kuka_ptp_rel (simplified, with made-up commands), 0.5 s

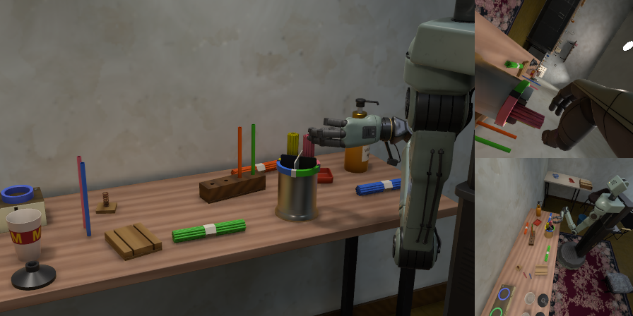R joints 49 9 128 99 -97 -124, 505 -94 249, 96 26 -7, -25 96 13, 44, tips 20 24 149, 31 88 150, 8 88 150, -13 48 80. Torso joints 523. Camera -665 1116 814, 73 -58 -36, -62 -79 0

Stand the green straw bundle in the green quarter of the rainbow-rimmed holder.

PTP_REL {A1 -7.19, A2 1.78, A3 8.56, A4 -14.82, A5 9.51, A6 27.01}
GRIP(44.2)
